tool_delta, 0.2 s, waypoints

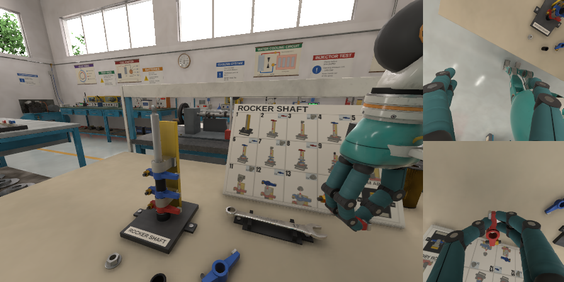R 219 170 205, -1 100 7, -100 0 -10, 5, tips 0 -11 144, 12 10 146, -12 11 146. L -365 -61 102, -1 100 0, 100 1 7, 126, tips 0 75 145, 12 -74 147, -12 -74 147. Base. Head 5 15. Camera 283, 0 26 97, 100 0 0

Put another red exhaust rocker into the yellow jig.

R477546458497501479495t500527484i500480490m500476488 L500500500
